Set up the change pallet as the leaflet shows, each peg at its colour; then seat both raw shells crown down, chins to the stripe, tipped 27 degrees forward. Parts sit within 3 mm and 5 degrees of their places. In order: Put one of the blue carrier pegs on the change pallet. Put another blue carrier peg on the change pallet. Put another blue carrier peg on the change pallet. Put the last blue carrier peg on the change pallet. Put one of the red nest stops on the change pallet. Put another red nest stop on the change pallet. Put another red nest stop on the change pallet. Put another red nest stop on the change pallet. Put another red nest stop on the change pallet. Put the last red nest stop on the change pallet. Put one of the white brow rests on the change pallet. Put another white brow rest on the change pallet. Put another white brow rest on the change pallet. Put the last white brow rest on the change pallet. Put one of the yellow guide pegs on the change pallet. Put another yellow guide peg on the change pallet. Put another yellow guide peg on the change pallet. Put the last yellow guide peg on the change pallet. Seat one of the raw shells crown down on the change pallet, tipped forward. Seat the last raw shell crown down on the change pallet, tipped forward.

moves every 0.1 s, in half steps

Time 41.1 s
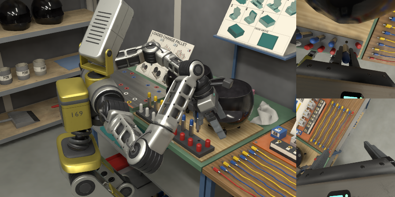C528 R556646483549587490480500402110e493649451 L552702583509599507559500419019e503638634

L448408528e474438554
L436422545500502500500e466444570
L429436558e458450579
L426454571
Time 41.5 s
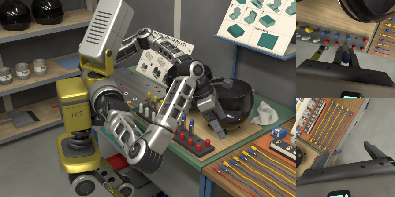C528 R556646483549587490480500402110e493649451 L539686593510599506558499418019e495625648

L428466580
L432478589501500502500
L437484595
L442492598e425498586
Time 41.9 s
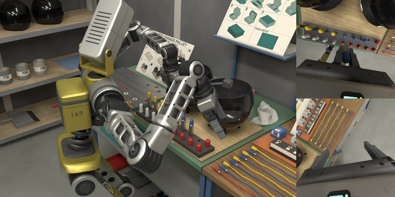C528 R556646483549587490480500402110e493649451 L525681612510599506558500418019e483622668

L448500602500500500500e420506583
L453506605e416518578
L457510607e414528572
L463512608e414532562
